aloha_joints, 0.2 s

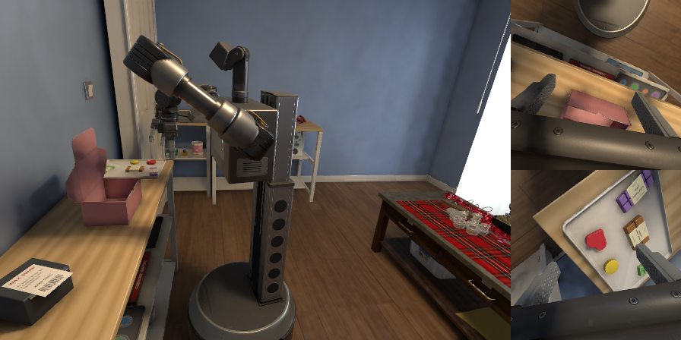R joints 43 98 -41 107 -71 24 135, 373 -554 120, 24 35 -91, 43 80 42, 110. L joints 127 -5 -89 119 -68 30 -140, 314 -41 223, 0 0 -100, 0 100 0, 110. Torso joints 651. Base. Camera 353 1072 569, -31 -88 -36, -95 32 5
[2.208, -0.094, -1.562, 2.073, -1.184, 0.519, -2.438, 1.00, 0.746, 1.717, -0.716, 1.860, -1.241, 0.412, 2.354, 1.00, 0.651, 0.000, 0.000, 0.000]

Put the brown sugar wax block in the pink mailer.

[2.209, -0.093, -1.561, 2.072, -1.184, 0.521, -2.439, 1.00, 0.852, 1.615, -0.790, 1.851, -1.269, 0.384, 2.387, 1.00, 0.651, 0.000, 0.000, 0.000]
